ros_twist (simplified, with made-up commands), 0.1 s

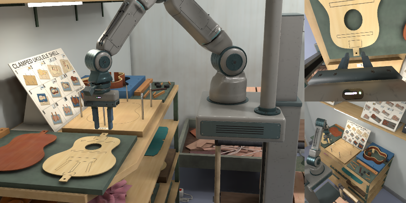R 477 311 941, 0 0 -100, 100 -1 0, 38. Base. Camera 81 1357 1346, 20 -94 -28, -98 -20 -4

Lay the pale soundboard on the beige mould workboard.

twist: {linear: {x: 0.014, y: -0.007, z: -0.076}, angular: {x: 0.00, y: 0.00, z: 0.00}}
gripper: {position: 0.038}
cmd_vel: {linear: {x: 0.000, y: 0.000}, angular: {z: 0.00}}
